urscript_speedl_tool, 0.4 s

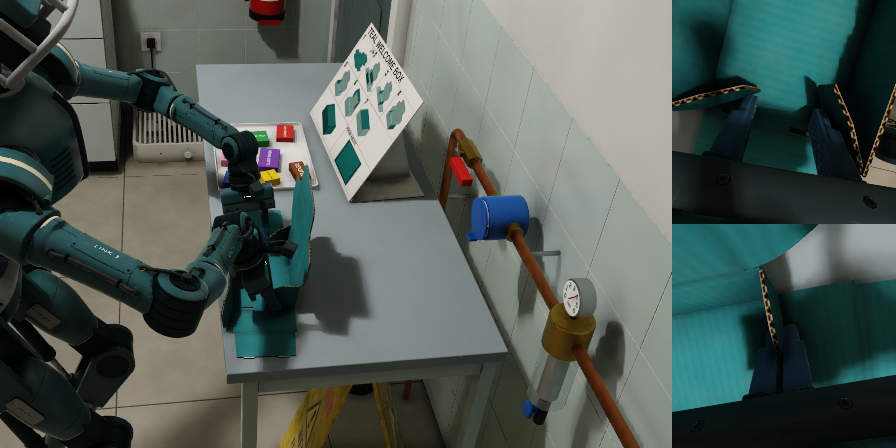R -37 1150 1241, 39 92 6, 16 0 -99, 2. L -92 1141 1423, 18 92 -35, -97 12 -19, 46. Base. Camera 1948, 5 60 80, 100 -7 0

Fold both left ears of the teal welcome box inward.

speedl(in_tool([0.000, 0.000, 0.000, 0.00, 0.00, 0.00]), a=5) # right
rq_move(255) # right
speedl(in_tool([0.047, -0.003, 0.020, 0.03, 0.01, 0.01]), a=5) # left
rq_move(101) # left
set_base([0.000, 0.000, 0.000])
